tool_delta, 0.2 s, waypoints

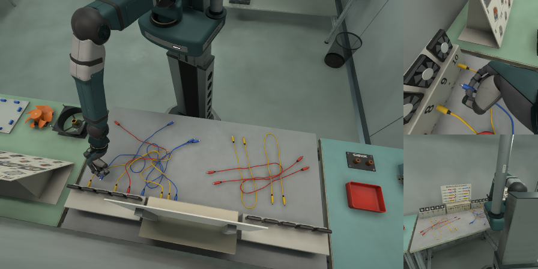R -437 886 238, 34 69 -64, -85 51 10, 0, tips 19 35 106, 19 56 108, 6 45 63. Base. Camera 943, -1 90 44, 100 1 0

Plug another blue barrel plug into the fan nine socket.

R499498508500500518499t501514493i502486490m500499501 B500500500
